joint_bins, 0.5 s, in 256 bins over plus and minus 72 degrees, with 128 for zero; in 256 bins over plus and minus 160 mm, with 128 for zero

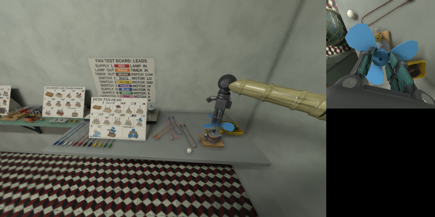R joints 119 57 73 102 107 94 -13, 719 -333 187, 0 0 -100, 84 -54 0, 40. Torso joints 481. Base. Camera 142 0 559, 89 1 -46, 1 -100 0

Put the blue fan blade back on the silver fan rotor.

127 128 127 128 127 127 128 70 128 128 128 128
